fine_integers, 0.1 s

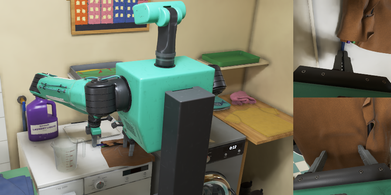R 459 -65 14, 1 9 -100, 99 -12 0, 83. L 579 80 17, 6 -1 -100, -99 13 -6, 3. Base. Camera -1005 691 991, 80 -47 -38, -49 -87 5
45892,-6460,1385,-23006,-20449,-1087,8330,57940,8038,1694,-20454,23306,-652,290,0,0,0

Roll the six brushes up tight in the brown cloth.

45850,-6482,1105,-22998,-20435,-1066,8486,57863,7456,1703,-20455,23311,-665,645,-3,-3,0
